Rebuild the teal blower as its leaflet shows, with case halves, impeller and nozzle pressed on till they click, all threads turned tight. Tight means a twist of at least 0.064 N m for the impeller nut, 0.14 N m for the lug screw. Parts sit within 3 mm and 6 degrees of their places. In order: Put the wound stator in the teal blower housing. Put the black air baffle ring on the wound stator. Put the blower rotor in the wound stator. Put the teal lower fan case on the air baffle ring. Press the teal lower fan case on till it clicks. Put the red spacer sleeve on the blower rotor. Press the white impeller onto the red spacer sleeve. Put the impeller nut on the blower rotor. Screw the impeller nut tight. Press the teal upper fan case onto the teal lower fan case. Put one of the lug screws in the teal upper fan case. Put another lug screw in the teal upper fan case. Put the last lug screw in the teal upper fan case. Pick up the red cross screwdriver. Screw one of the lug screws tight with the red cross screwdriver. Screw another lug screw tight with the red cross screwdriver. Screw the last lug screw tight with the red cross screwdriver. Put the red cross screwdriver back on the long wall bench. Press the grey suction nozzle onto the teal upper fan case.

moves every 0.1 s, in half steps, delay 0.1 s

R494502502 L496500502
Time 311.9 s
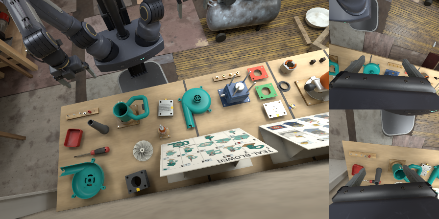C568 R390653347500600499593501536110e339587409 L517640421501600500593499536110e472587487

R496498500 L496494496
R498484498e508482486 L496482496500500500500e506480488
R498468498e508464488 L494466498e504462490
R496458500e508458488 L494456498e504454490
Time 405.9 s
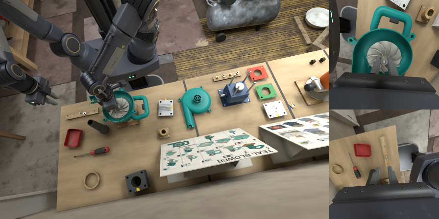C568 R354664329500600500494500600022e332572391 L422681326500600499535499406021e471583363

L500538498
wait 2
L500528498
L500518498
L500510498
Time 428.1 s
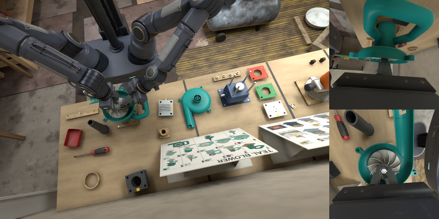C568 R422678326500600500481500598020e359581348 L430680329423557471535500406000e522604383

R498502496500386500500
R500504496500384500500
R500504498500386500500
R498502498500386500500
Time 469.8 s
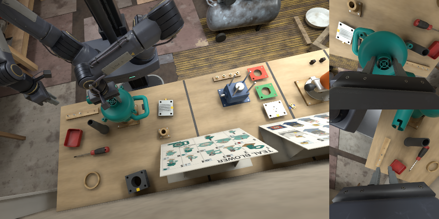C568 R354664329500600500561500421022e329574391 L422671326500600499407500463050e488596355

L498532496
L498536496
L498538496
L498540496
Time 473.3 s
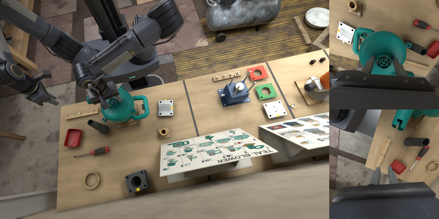C568 R354664329500600500561500421022e329574391 L422669326500600499407500463054e488595356

R498526498500488500496 L498482496
R496550500500476500500 L500460498500498500500
R494572500500464498500 L516452506500486500500
R494586500502456498500 L538458514500470500500e540458578
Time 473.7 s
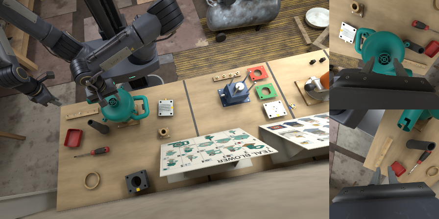C568 R353670329500600500570500428018e330573389 L422664326500600499408499461054e488594358

R494596504502450500500 L562476522500458500500
R494600504500448500500 L578496528502450500500
R492596502500450500500 L580504532502448500500
R492586500500454500500 L580506532502448500500
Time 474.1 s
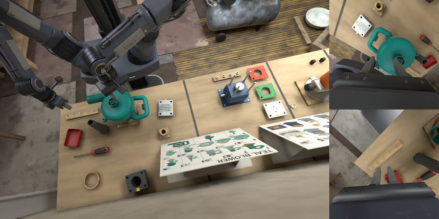C568 R352691331500600500591501458018e340572375 L437659332500600499425499433054e495587372

R494570500500462498500 L582508532502446500500
R496550498500474498500 L580508530500448500500
R494530496500486500500 L580506530500448500500
L578506530502448500500
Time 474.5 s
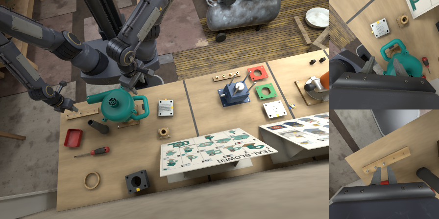C568 R351704332500600501598500482018e345576360 L456660340500600499457499410054e499580393

L582508530502448500500
L584508530502448500500
L580508530502450500500
L574508528502452500500
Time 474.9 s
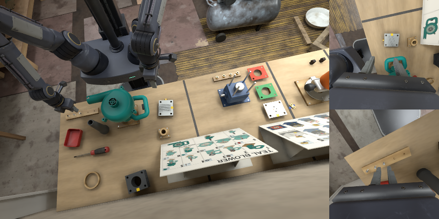C568 R351704332500600500599500483018e345577359 L474661348499600500496500400054e492575411

L560506520500462498500
L544506514500472498500
L522504506502486498500
L506504498
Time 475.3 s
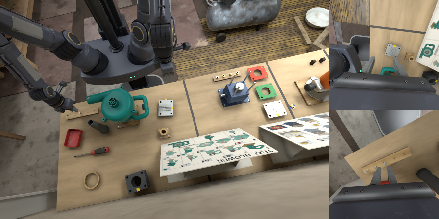C568 R351704332500600500598500483018e345577359 L486662353499600499522499402054e484572420

hold
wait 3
R496504496
L500506494
hold
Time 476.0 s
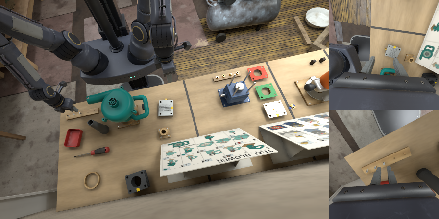C568 R351704332500600500598500483018e345577359 L486662354500600500522500402054e483572420

hold
hold
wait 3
R496520496
R496538496
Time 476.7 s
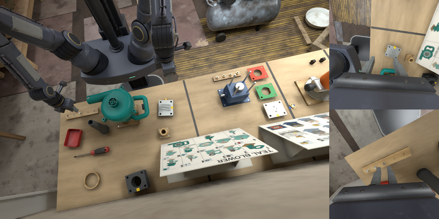C568 R351704332500600500598500483018e345577359 L486662354500600500522500402054e484572420

R496546496500498500500
R498546496
R498540496
R496530494
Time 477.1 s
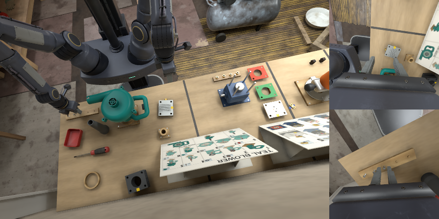C568 R351713332500600500599500483018e346581350 L486662353500600500522500402054e484572420

R496518496
hold
hold
R496504496500500500482
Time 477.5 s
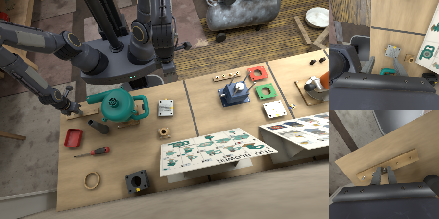C568 R351716332500600500599500483018e346584345 L486662354500600500522500402054e483572420

hold
hold
hold
hold
hold
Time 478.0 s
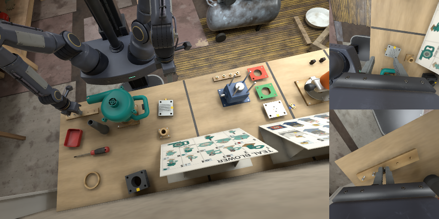C568 R351716332500600500599500483008e346584345 L486662353500600500522500402054e484572420

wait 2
R498484494
R498462496
R500442504500500502500
R504434512
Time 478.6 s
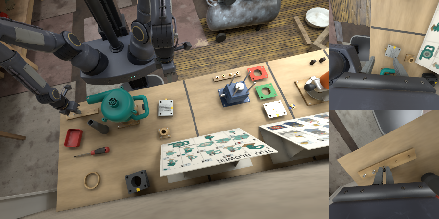C568 R351711332500600500599500483008e346581350 L486662353500600500522500402054e484572420

R526436526
R548442542
R562448552
R568456554502500498500
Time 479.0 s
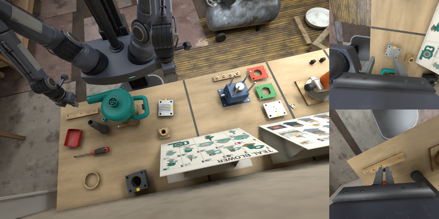C568 R357696339499600499599501483008e344572372 L486662354500600500522500402054e484572420

R572458552
R572458548
R578458540
R584458530
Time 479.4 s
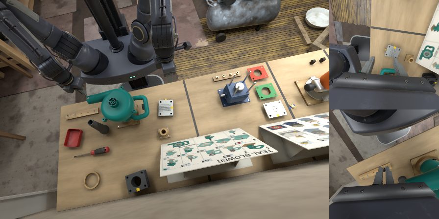C568 R373685351499600499599500483008e335572386 L486662353500600500522500402054e484572419

R592456516 L498504494
R596456504
R596460494
R598460486
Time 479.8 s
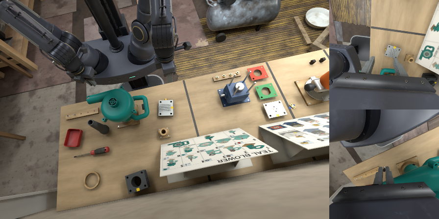C568 R392675356499600499599501483008e338571385 L486662353500600500522500402054e484572419

R598464482
R594468482
R588476482
R576488480
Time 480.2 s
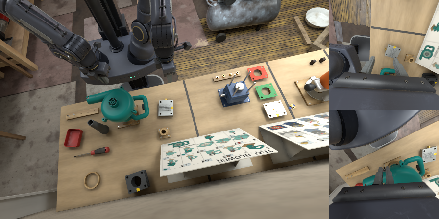C568 R413667353499600500599501483008e352569380 L486662353500600500522500402054e484572420

R554508482
R534522486
R516518490
R504508494
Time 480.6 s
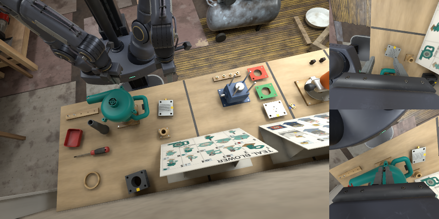C568 R425667351500600500599500483008e364570376 L486662353500600500522500402054e484572420

hold
hold
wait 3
R500516496
R500526496
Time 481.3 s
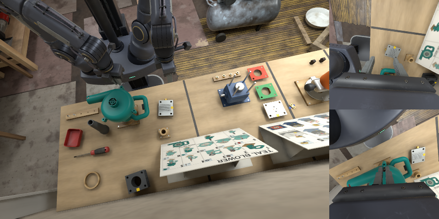C568 R426667350500600500599500483008e365570376 L486662353500600500522500402054e484572420

R500528496500502500500
R498524498
R498524498
R500522496
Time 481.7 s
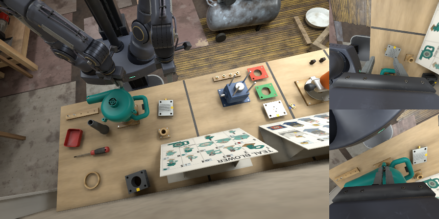C568 R426672350500600500598500482008e368570375 L486662353500600500522500402054e484572420

R498520496
R498518496
hold
hold
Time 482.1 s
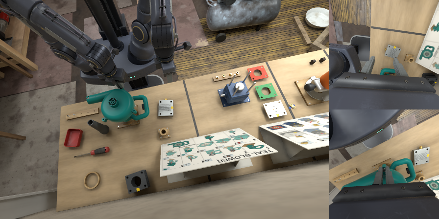C568 R426676350500600500598500483008e370571374 L486662353500600500522500402054e484572420

hold
R498504496500500500510
R498504496500500500508
hold
hold
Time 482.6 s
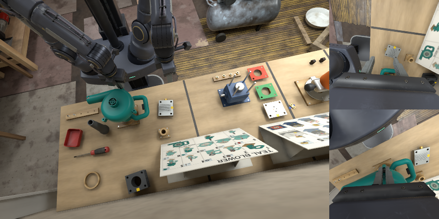C568 R426676350500600500598500483008e370571374 L486662354500600500522500402054e484572420

hold
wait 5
R502502496
hold
hold
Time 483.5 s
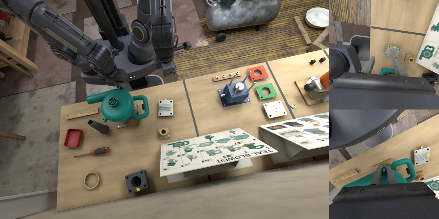C568 R426676350500600500598500482016e370571374 L486662353500600500522500402054e484572420

hold
R498484498500500500503
R494466498
R468476502
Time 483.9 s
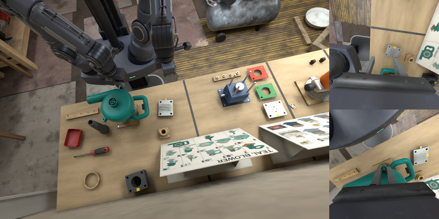C568 R426673350500600499598500483016e369571374 L486662353500600500522500402054e484572420

R440496506502504500500
R418514508
R406526508500504500500
R400532510500506500500
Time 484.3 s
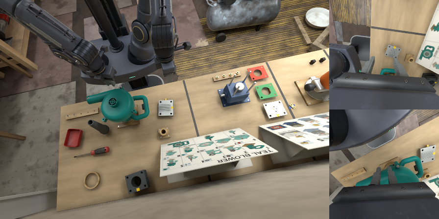C568 R413673352500600500598500481019e358569378 L486662353500600500522500402054e484572420

R402534510500506500500
R402534508500506500500
R400534504
R400536492502504502500
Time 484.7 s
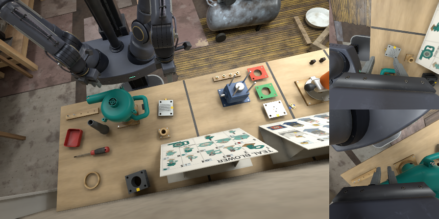C568 R391679355501600499597499476019e342570383 L486662353500600500522500402054e484572420

R404536480502506502500
R412536466500506502500
R414538456500506500500
R416540444
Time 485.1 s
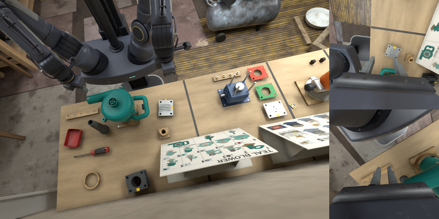C568 R370686351500600499596499472019e333572386 L486662353500600500522500402054e484572419

R420538438500504502500
R422538434500506502500
R424540436
R430544440500504502500e520504460
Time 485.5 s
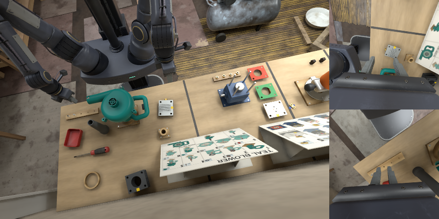C568 R353694339500600499595500469019e339572378 L486662353500600500522500402054e484572419

R444544450500504502500
R460544462500504502500
R474538474
R488524484
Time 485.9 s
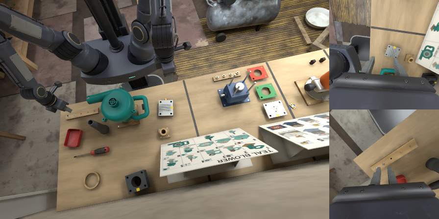C568 R343702331500600500594500466019e344575362 L486662353500600500522500402054e484572420

hold
R496506496500500500500
R494504496
hold
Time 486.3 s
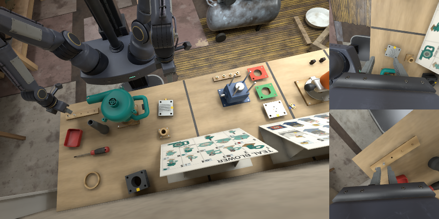C568 R342704330500600500594500466019e344577358 L486662354500600500522500402054e484572420

hold
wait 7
R496522496
R496538496
R496548496
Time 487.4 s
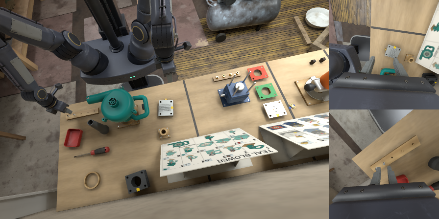C568 R342705330500600500594500466019e344578357 L486662354500600500522500402054e484572420

R496548496
R496542498
R496530496
R496518496
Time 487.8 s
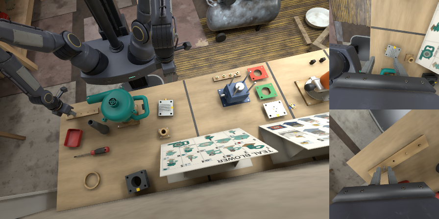C568 R342714331500600500594500466019e343583348 L486662353500600500522500402054e484572420

hold
hold
R498504498500500500481
hold
R496504496
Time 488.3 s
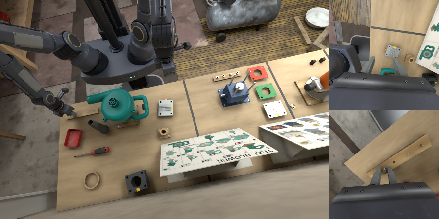C568 R342716331500600499594500466019e343584346 L486662353500600500522500402054e484572420

hold
hold
hold
hold
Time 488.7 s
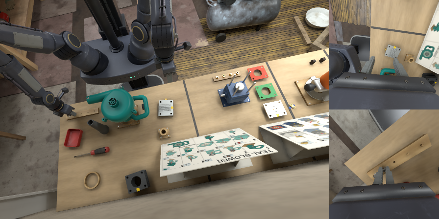C568 R342716331500600499594500466008e343584346 L486662353500600500522500402054e484572420

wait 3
R496506496
hold
hold
R496486496
R496466494
R508450492502504500500
R522446488502508500500
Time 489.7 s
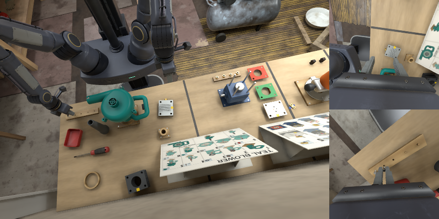C568 R342710330500600499594500466008e343581350 L486662353500600500522500402054e484572420

R546444480500508500500
R568446476500510500500
R576450474500512500500
R578450472500512500500
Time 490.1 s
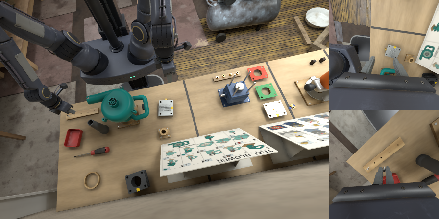C568 R354697327500600500591500459008e349575362 L486662353500600500522500402054e484572420

R580448472500512500500
R580446472500512498500
R578448472500512498500
R580448472502512498500
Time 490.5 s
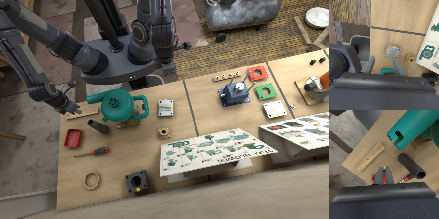C568 R372684322500600499587500451008e354572368 L486662353500600500522500402054e484572420

R580450472502512500500
R580448472500510500500e524492534
R580448474500510500500
R580452472500512498500
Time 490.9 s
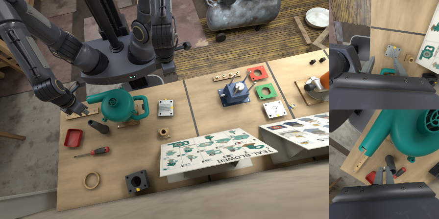C568 R390672317499600500582500443008e361571371 L486662353500600500522500402054e484572420

R576464468500510498500
R564482468500508500500
R546502470500508500500
R530516474
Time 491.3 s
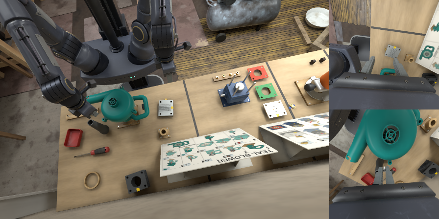C568 R405665311499600500578500437008e370572369 L486662353500600500522500402054e484572420

R512516484500502498500
hold
hold
R500504496
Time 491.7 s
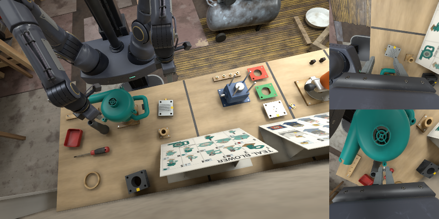C568 R407667309500600499577500436008e374574366 L486662353500600500522500402054e483572420

hold
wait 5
R500502496
R502502496
hold
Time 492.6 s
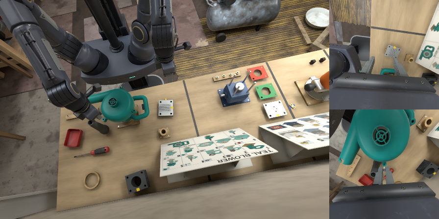C568 R408667309500600499577500436008e374574366 L486662353500600500522500402054e483572420

hold
hold
R500516496
R500528496
R500530496
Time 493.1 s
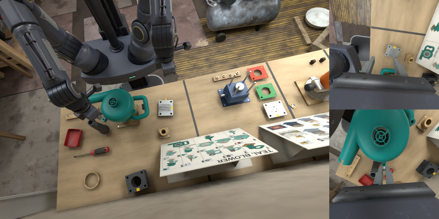C568 R408668309500600499577500436008e375574365 L486662354500600500522500402054e483572420

R500526496
R500522498
R500520496
R498520496
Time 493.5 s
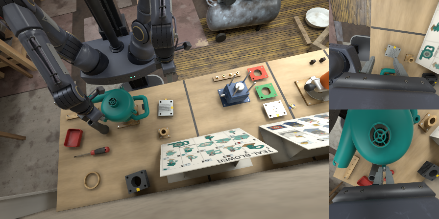C568 R408673309500600499577500436008e377575364 L486662353500600500522500402054e483572420

R498520496
hold
hold
hold
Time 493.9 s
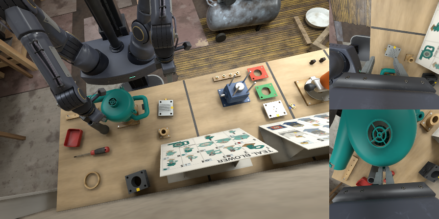C568 R408676309500600499577500436008e378576362 L486662353500600500522500402054e483572420

R500504498500500500510
R500504498500500500508
hold
hold
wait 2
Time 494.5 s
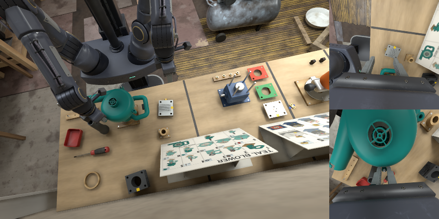C568 R408676309500600499577500436016e378576363 L486662354500600500522500402054e483572420

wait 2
R498484496
R492466498500498500503
R466470504500496500500
R436486512502492500500
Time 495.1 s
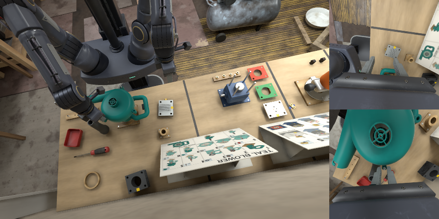C568 R408672309500600499577499437016e376575364 L486662353500600500522500402054e483572420

R414502518502490500500
R404512520500490500500
R400516522500488500500
R400520522502488502500
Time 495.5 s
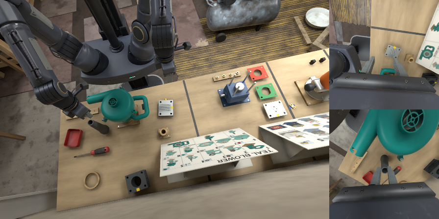C568 R391671314500600499581499442019e363571369 L486662353500600500522500402054e483572420

R404528520502490502500
R404536518500490500500
R406542518500488500500
R410548516502488502500
